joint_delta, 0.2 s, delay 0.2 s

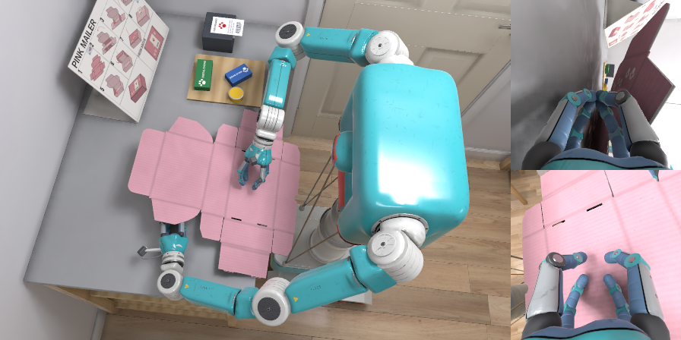R joints 54 38 -71 117 -128 50 -30, 373 14 897, 18 65 -74, 55 -69 -47, 38, tips 0 -26 123, 25 0 123, 0 26 123, -25 0 123. L joints 47 29 -40 39 -41 66 -59, 589 149 887, 19 -96 -19, 72 0 69, 3, tips 0 8 122, 7 0 123, 0 -8 122, -7 0 122. Torso joints 481. Base. Camera 365 531 2115, 0 -42 -91, -99 -10 5

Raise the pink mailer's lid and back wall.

R474488483469477474482505t500498500i503500500m500504500r497500500 L484524497575497468535497t500497499i495500497m500503498r503500498 B500500500
